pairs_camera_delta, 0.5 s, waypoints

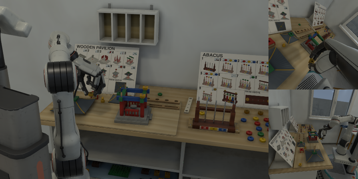R -213 11 1481, -2 92 40, 99 -4 14, 21, tips 22 45 177, 34 88 178, 9 87 178, -14 61 80, -31 60 72. Base. Camera 751, 1 -92 -39

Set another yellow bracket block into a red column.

position x=+127 y=-40 z=-27 rotation rx=+0.2 ry=+11.8 rz=+4.2 grip=-15 thumb thumb_x=+1 thumb_y=+12 thumb_z=-3 index index_x=-1 index_y=-6 index_z=-2 middle middle_x=+0 middle_y=-5 middle_z=-2 ring ring_x=+0 ring_y=+1 ring_z=+0 little little_x=+1 little_y=-1 little_z=+1
